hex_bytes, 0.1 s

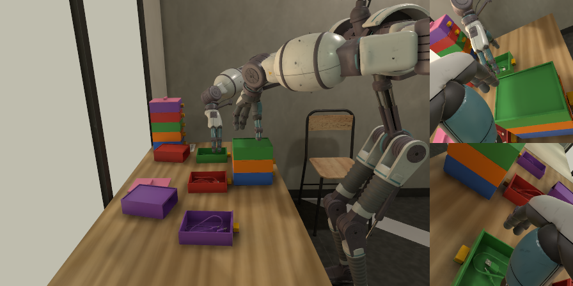R 0 433 1328, 2 100 1, -1 1 -100, 119, tips 22 -20 148, 30 136 150, 6 136 151. L 116 278 997, 0 100 0, 32 0 -95, 119, tips 21 19 149, 30 -135 151, 5 -135 151. Base. Camera 509, -1 31 95, 100 3 0

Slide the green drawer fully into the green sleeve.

7FE80C892800800800000800800800800800800800800800800800800800800800000800800800800800800800800800800800800
